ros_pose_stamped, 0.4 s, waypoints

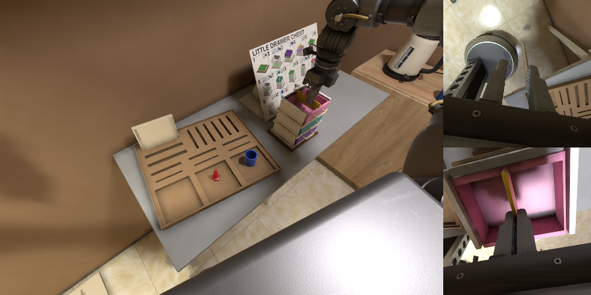R 493 -549 190, -1 0 -100, 22 -98 0, 3. L 399 384 347, 0 0 -100, 87 -50 0, 26. Base. Camera 118 -31 641, 55 -26 -79, -42 -91 0
right_pose: {position: {x: 0.4929, y: -0.5492, z: 0.1903}, orientation: {x: -0.994, y: -0.111, z: 0.003, w: 0.002}}
right_gripper: {position: 0.0028}
left_pose: {position: {x: 0.3988, y: 0.3845, z: 0.3473}, orientation: {x: 0.866, y: 0.500, z: 0.000, w: 0.001}}
left_gripper: {position: 0.0258}
base: {forward: 0.0000, left: 0.0000, turn_left: 0.000}

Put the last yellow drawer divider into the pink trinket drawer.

right_pose: {position: {x: 0.4923, y: -0.5490, z: 0.1799}, orientation: {x: -0.994, y: -0.111, z: 0.003, w: 0.002}}
right_gripper: {position: 0.0003}
